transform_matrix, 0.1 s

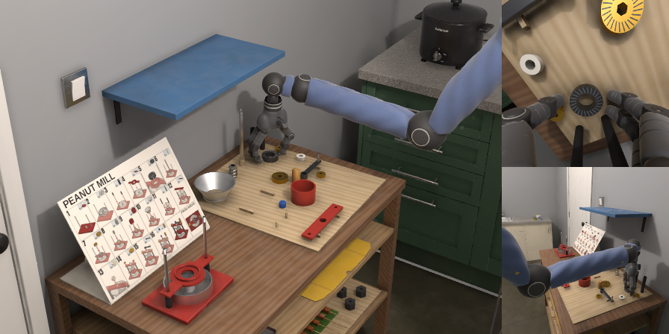R 626 -841 831, 2 -7 -100, 99 15 0, 74, tips 0 -49 177, 15 47 177, -15 48 178. Base. Camera 1410 1324 2129, -27 -82 -51, -95 32 -1
matrix: -0.145 0.989 0.016 0.626 0.986 0.146 -0.075 -0.841 -0.076 0.005 -0.997 0.831; gripper: 0.074; thumb: 0.000 -0.049 0.177; index: 0.015 0.047 0.177; middle: -0.015 0.048 0.178
base: 0.000 0.000 0.000

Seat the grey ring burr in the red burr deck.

matrix: -0.146 0.989 0.008 0.627 0.986 0.146 -0.078 -0.841 -0.078 -0.004 -0.997 0.829; gripper: 0.067; thumb: 0.000 -0.044 0.177; index: 0.015 0.043 0.178; middle: -0.015 0.043 0.178
